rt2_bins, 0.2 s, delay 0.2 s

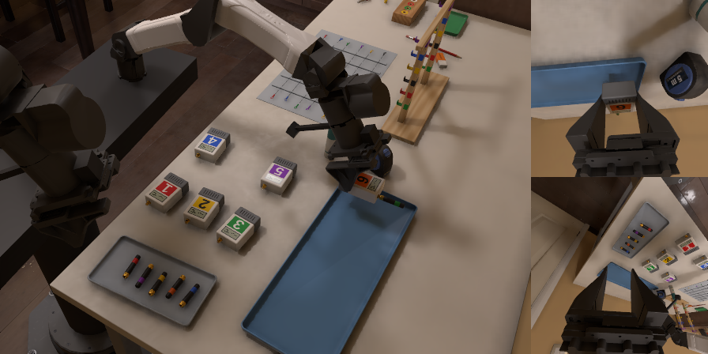R 360 -226 231, 34 14 -93, -43 90 -2, 40. L 651 203 61, 54 -4 -84, 9 100 2, 49. Camera 755 -522 811, -25 63 -73, 91 41 4

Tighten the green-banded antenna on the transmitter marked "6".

0 128 128 128 128 128 128 119 127 128 116 129 131 128 103
